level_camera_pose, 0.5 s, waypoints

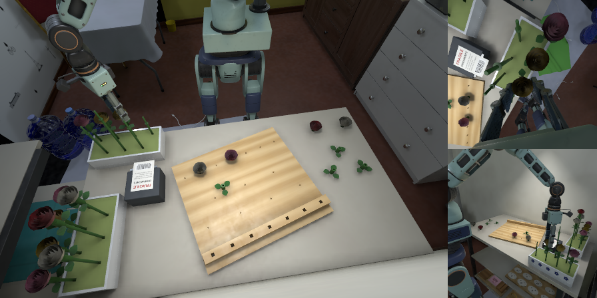R -398 539 500, 0 100 0, -77 0 64, 47. Base. Camera 1524, -4 85 53, 100 5 0
R401635375500600500423500564047 B500500500

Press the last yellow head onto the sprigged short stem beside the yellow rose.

R401637375500600500423500564043
